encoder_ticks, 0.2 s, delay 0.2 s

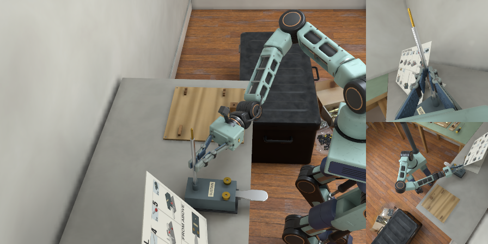R joints 44 80 69 129 113 26 -28, 455 362 997, 30 96 1, 95 -30 2, 11. Torso joints 308. Base. Camera 113 1065 1957, 33 -63 -71, -92 -39 -9
2543,2959,2830,3519,3334,2345,1732,11,308,0,0,2048

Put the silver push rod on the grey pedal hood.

2541,2977,2817,3513,3320,2346,1725,0,309,0,0,2048
